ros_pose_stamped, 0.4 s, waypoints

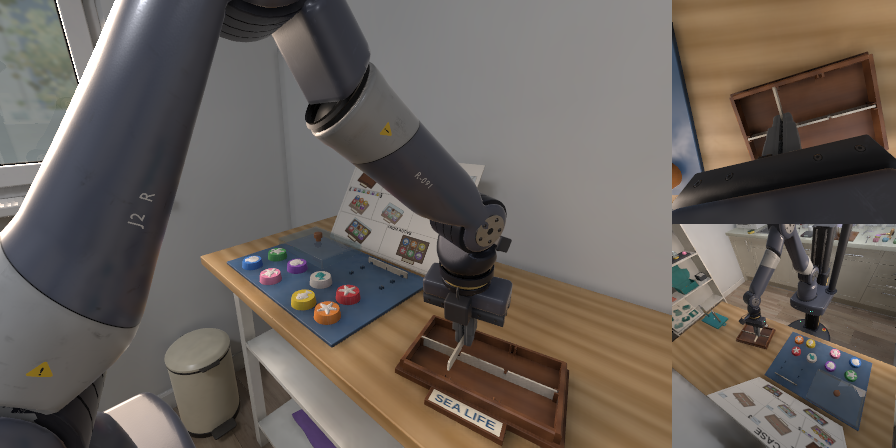R 559 -98 49, 27 4 -96, 20 -98 2, 2. Base. Camera 142 -275 388, 61 72 -33, 75 -66 -3
pose: {position: {x: 0.5594, y: -0.0979, z: 0.0490}, orientation: {x: -0.986, y: -0.101, z: -0.135, w: 0.004}}
gripper: {position: 0.0022}
base: {forward: 0.0000, left: 0.0000, turn_left: 0.000}

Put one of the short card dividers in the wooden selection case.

pose: {position: {x: 0.5596, y: -0.0974, z: 0.0426}, orientation: {x: -0.986, y: -0.100, z: -0.135, w: 0.010}}
gripper: {position: 0.0001}
base: {forward: 0.0000, left: 0.0003, turn_left: 0.000}
